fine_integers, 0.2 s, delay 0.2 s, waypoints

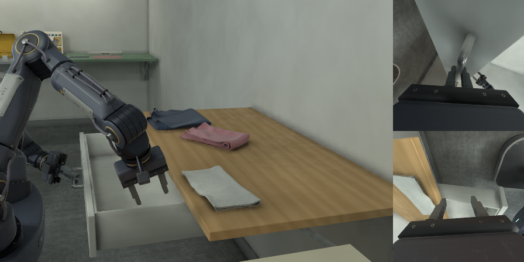R 443 -185 926, 30 34 -89, -95 0 -32, 60. L 267 289 789, 68 -70 -22, 31 0 95, 12. Base. Camera 267 -1079 1354, 29 91 -28, 95 -30 3
44338,-18488,92624,-19405,18314,183,6000,26661,28925,78856,15900,8608,3907,1193,0,0,0

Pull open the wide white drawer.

44362,-18571,92601,-19398,18311,190,6000,24238,28713,78880,15904,8618,3798,887,-18,-3,0
